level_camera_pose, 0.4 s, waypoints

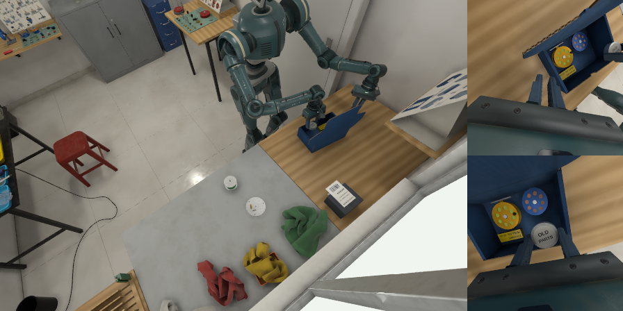R 325 999 765, 7 99 -13, -91 1 -42, 47. L 550 960 816, -27 91 -32, -94 -18 30, 12. Base. Camera 1116, -9 86 51, 99 11 0
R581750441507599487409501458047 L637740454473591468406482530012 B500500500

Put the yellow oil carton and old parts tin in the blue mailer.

R582750441507599487409501458039 L647736453475588459403474503000
